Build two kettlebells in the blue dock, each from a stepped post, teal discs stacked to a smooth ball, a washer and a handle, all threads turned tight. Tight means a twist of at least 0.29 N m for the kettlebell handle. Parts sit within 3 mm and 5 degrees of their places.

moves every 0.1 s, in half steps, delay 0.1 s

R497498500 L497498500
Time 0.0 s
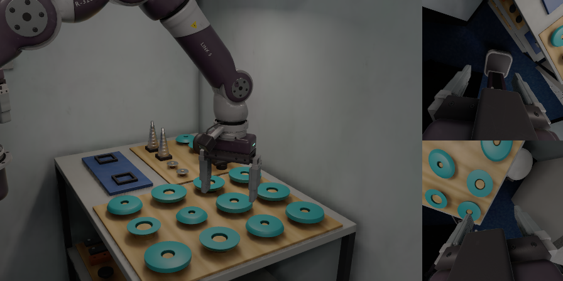C519 R508599451500600499593500462094e464492431 L358576511500600500592500461094e335466472

B502501496
B507503487
L497500500 B514506475
B521508462
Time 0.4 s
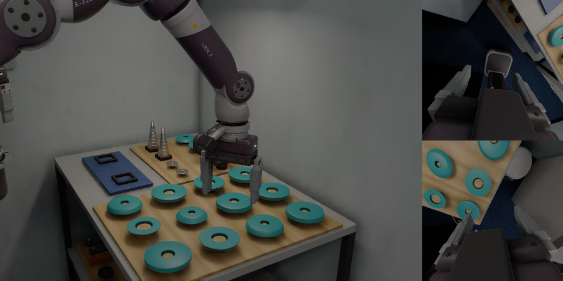C519 R509599448500600500591500459094e465492430 L362576514500600500591501458094e338466476

B528510450
B533512441
B537513433
B540514427
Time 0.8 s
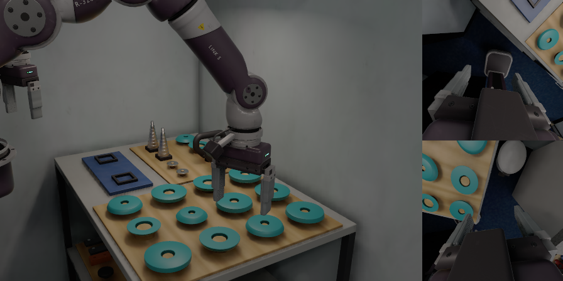C519 R514599438500600499584500446094e467492427 L378576524499600500583501445094e346466487

B542515425
B543515424
B542514425
B539514429
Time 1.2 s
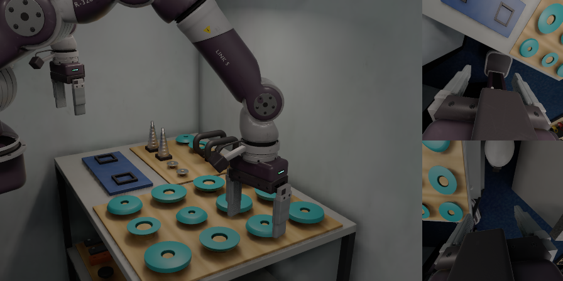C519 R520599418500600499568500426094e471492418 L409576536499600500567500426094e372466510

R497498496 B535513436
B531511444
B526509454
B519507466
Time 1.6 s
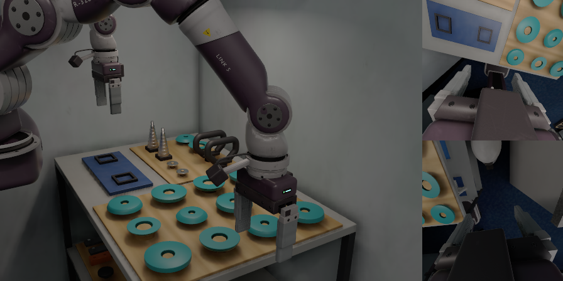C519 R520599405499600500555500417094e472492413 L430576539499600500554501416094e387466518

B512505478
B505502491
hold
hold
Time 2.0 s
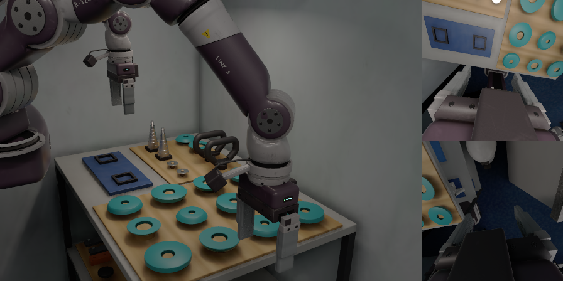C519 R520599401499600500551500414094e472492411 L437576539499600500550501413094e395466521

hold
hold
hold
hold
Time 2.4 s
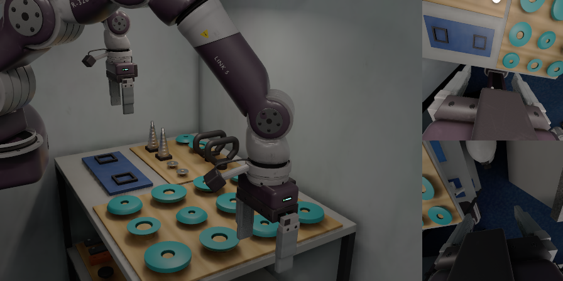C519 R520599401499600500551500414094e472492411 L437576539500600500550501413094e395466521

hold
hold
R495488509503496497500 L498498522501500498500
R494476521505492495500 L499500549504500495492
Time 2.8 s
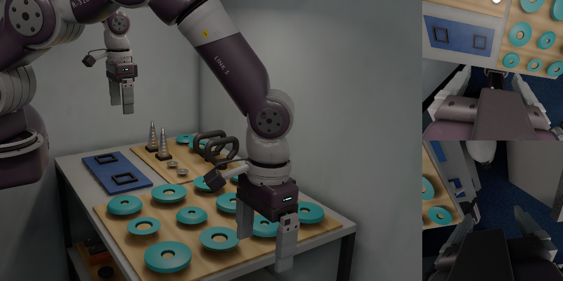C519 R520599401500600500551500414094e472492411 L437576540500600500550501413094e395466521

R491462533507488491500 L498502581504500493500
R487452540510486488500 L499500601505500491491
R486448544511486489500 L499500610507500490500
R486450544511484489500 L499500610508500488491
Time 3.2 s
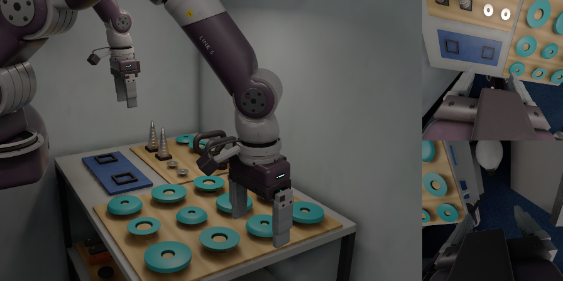C519 R518589409507599507560501420094e465483414 L438576561506600503550500413076e395469531

R486450542511484489500 L500500610508498488500
R488450544513484489500 L500500612509498490490
R488450544513484489500 L501500610509500490500
R488448544512482487500 L501498610510500488496
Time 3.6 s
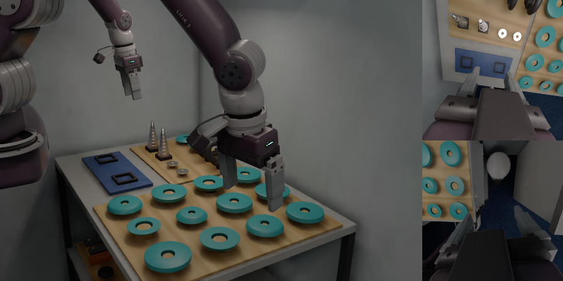C519 R516580418514598515568502427094e460477416 L438577581513599507550499413057e394472540

R486448544512482487500 L498498612510498488500
R486448544513484489500 L498500612507498490500
R486448544513484489500 L500500610507500490500
R488450542511484489500 L502500606509500490500
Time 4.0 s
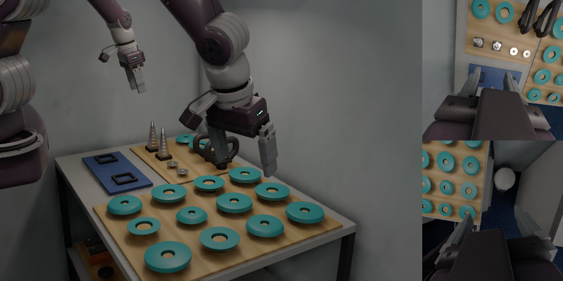C519 R513568428521594527578501437094e449468419 L439577608522597512550499413053e394481555

R489460532509486490500 L501500587509500490500
R492470523508490494500 L499498562507500491500
R495484511 L498496531
R498494501
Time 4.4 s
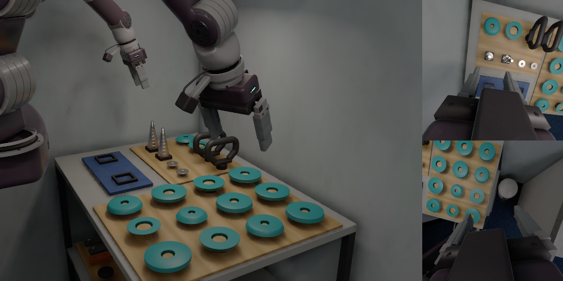C519 R511562434523592533582500443094e445466421 L439577622527595515550499413053e393487561

L501498498
hold
hold
hold
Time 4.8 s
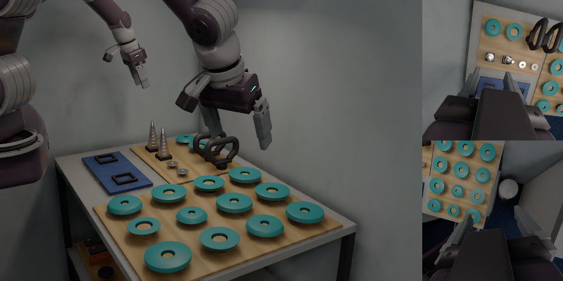C519 R512562434523592533582500443094e444466421 L439577622527595515550500413053e393487562

L498496499
R497496497
L499496498
hold
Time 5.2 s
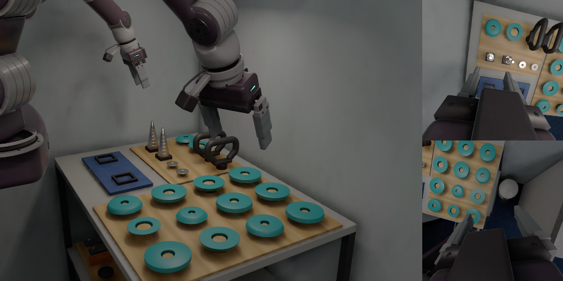C519 R511561434523592533582500443094e444466421 L439577622527595515550500413053e393487562

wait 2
R498502499 L498502499
R498510499e502512501 L498510499e502512501
R498522499e500524500 L498522499e500524500
R498534499e502536501 L499534498e502536501
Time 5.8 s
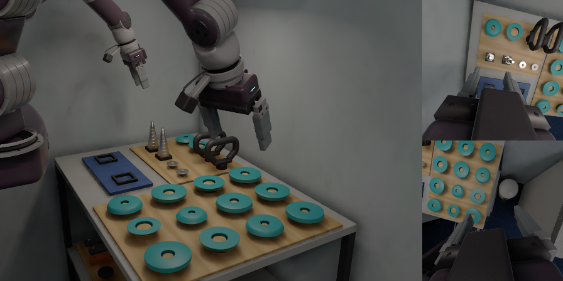C519 R511563434523592533582500443094e444467421 L439578622527595516550500413053e393488562

R498544499e504542499 L499544498e501542502
R499548498e506544500 L499548498e501544502
R499542498e504540499 L498542499e501542502
R496536499e500536500 L496534499e500538500
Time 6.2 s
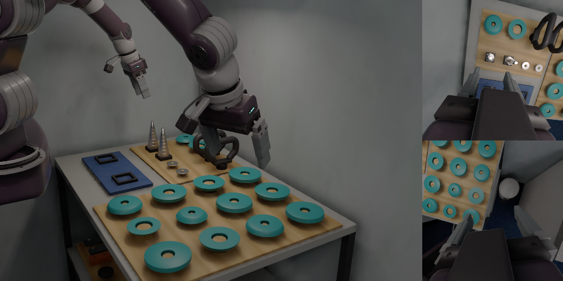C519 R511572434523592533582500443094e445475421 L439587622527595515550500413053e393497562

R496536499e500538500 L496534499e500538500
R499534498e500538500 L498534499e502538501
R501532498e500538500 L501534498e502538501
R498536499e502538501 L499536498e502540501
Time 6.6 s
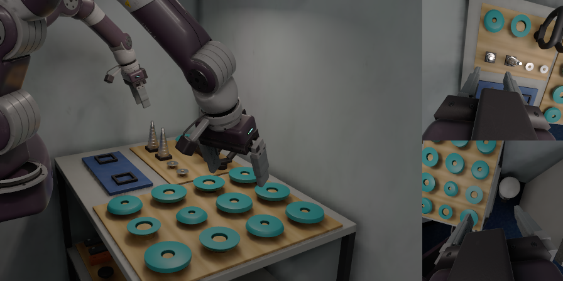C519 R511580434523592533582500443094e445483420 L439595622527595515550500413053e393505562

R498536499e502538501 L498536499e500538500
R498534499e500536500 L498532499e500536500
R498534499e500536500 L499534498e500538500
R499536498e500538500 L499534498e500538500
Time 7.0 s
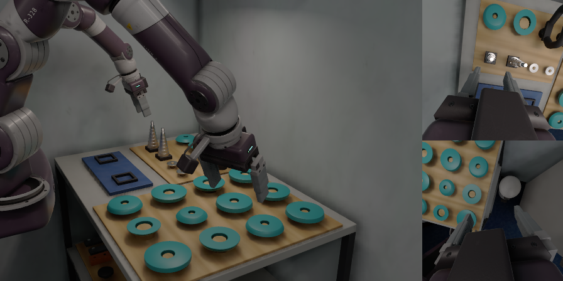C519 R511589434523592533582500443094e445493421 L439604622527595515550500413053e393515562

R499536498e500540500 L498536499e502540501
R498536499e500540500 L498536499e502540501
R498536499e500538500 L498536499e500540500
R499532498e500538500 L499532498e501538498
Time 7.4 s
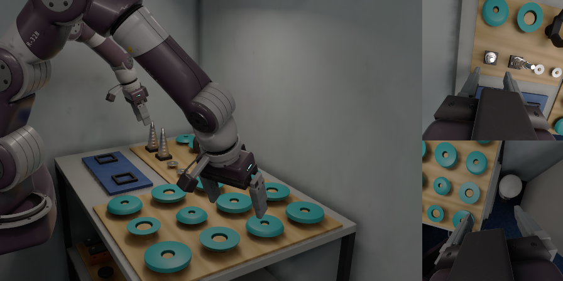C519 R511598434523592533582500443094e445502421 L439613622527595515550500413053e393523562

R499524498e496534501 L499524498e499532498
R498512499 Le501518498
R498502499 L498500499
hold
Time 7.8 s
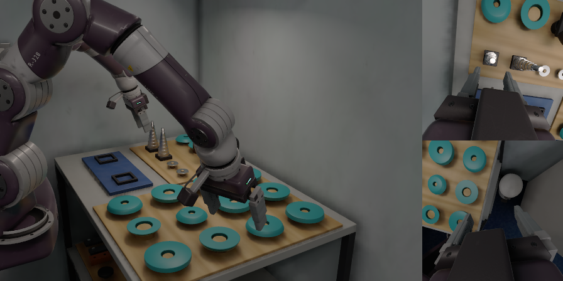C519 R511602434523592533582500443094e444506421 L439617622527595515550500413053e393527561

hold
hold
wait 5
L500502500
L510514509
